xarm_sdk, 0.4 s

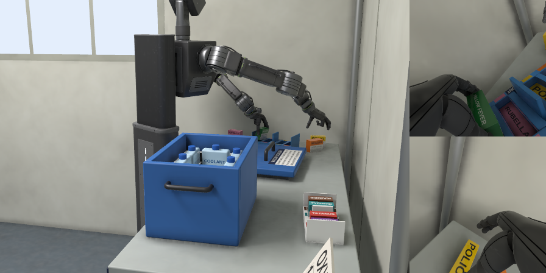R 662 -314 105, 27 21 -94, 60 -80 -1, 81, tips 12 -11 103, 20 89 104, 6 89 105, -9 34 55, -18 33 50. L 518 -79 72, 18 -14 -97, -97 -19 -15, 73, tips 13 4 105, 21 -84 106, 5 -80 106, -9 -36 47, -18 -35 43. Base. Camera -1266 -1551 580, 66 71 -23, 73 -68 0
right.set_servo_cartesian([662.3, -314.3, 104.7, -179.6, -20.0, 37.1])
right.set_gripper_position(850)
right.move_thumb(12.4, -10.6, 103.2)
right.move_index(20.3, 88.9, 104.2)
right.move_middle(5.6, 89.5, 105.2)
right.move_ring(-8.6, 34.1, 55.0)
right.move_little(-17.6, 32.8, 49.9)
left.set_servo_cartesian([517.9, -78.8, 72.4, -171.4, -9.8, -80.2])
left.set_gripper_position(772)
left.move_thumb(12.9, 4.2, 104.9)
left.move_index(20.5, -83.6, 105.9)
left.move_middle(5.5, -79.5, 106.2)
left.move_ring(-8.7, -36.0, 47.0)
left.move_little(-18.4, -35.4, 42.6)
base.move(0.0, 0.0, 0.0)

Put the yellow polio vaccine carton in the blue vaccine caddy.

right.set_servo_cartesian([667.6, -317.5, 96.1, -180.1, -20.1, 34.2])
right.move_thumb(12.5, -10.0, 103.3)
right.move_index(20.3, 89.0, 104.2)
right.move_middle(5.6, 89.6, 105.2)
right.move_ring(-8.7, 34.1, 55.2)
right.move_little(-17.6, 32.8, 49.6)
left.set_servo_cartesian([521.1, -80.7, 64.4, -170.5, -11.5, -80.4])
left.set_gripper_position(616)
left.move_thumb(12.7, -6.7, 106.7)
left.move_index(20.2, -79.6, 106.9)
left.move_middle(5.7, -73.2, 105.9)
left.move_ring(-9.0, -35.4, 46.8)
left.move_little(-18.1, -35.5, 42.5)
base.move(-0.1, 0.0, 0.0)
